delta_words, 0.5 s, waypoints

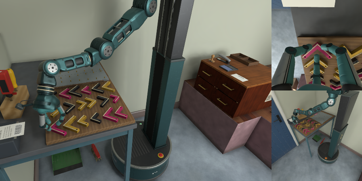R -326 572 575, 0 100 1, 11 -1 99, 30, tips 0 -24 152, 20 12 153, -20 12 153. Base. Camera 1487, 4 55 84, 100 -6 0

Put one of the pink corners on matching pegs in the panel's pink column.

R left 2 down 10 away 2 tipaway 0 close 9t500505500i495497500m505497500 B500500500
